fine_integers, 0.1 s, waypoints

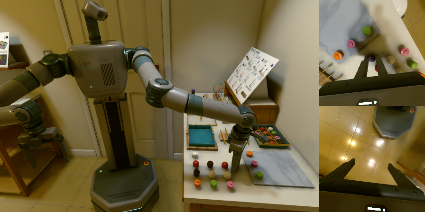R 465 -237 78, 0 0 -100, 0 100 0, 128. L 627 568 15, 0 0 -100, 68 -74 0, 27. Base. Camera 1152 160 635, -88 14 -45, 18 98 -6
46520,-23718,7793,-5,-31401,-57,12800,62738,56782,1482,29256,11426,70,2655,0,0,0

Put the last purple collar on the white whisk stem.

46510,-23698,7805,-9,-31412,-55,12800,62608,56736,7270,29277,11438,5,94,-40,-54,-1
